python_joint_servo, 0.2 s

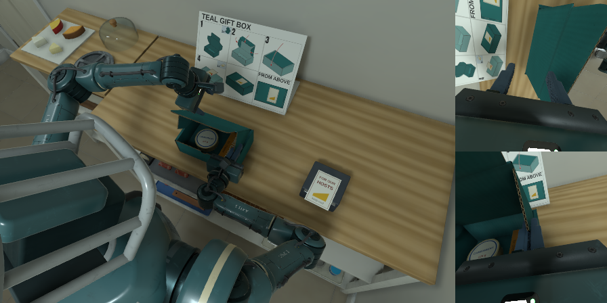R joints 42 28 -87 116 -37 -89 89, 477 -66 965, 99 -4 -17, -4 -100 0, 2. L joints 97 24 -82 99 78 -92 -19, 506 49 1120, 38 -3 -93, -92 5 -38, 58. Torso joints 443. Base. Camera 55 -288 1778, 42 27 -87, 41 -91 -8
right.servo_j([0.740, 0.489, -1.513, 2.033, -0.638, -1.555, 1.552])
right.gripper.move(0.002)
left.servo_j([1.701, 0.420, -1.431, 1.729, 1.356, -1.609, -0.339])
left.gripper.move(0.058)
torso.move(0.443)
base.move(0.000, 0.000, 0.000)

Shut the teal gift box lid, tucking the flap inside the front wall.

right.servo_j([0.739, 0.489, -1.513, 2.032, -0.640, -1.554, 1.555])
right.gripper.move(0.000)
left.servo_j([1.685, 0.460, -1.432, 1.837, 1.347, -1.620, -0.265])
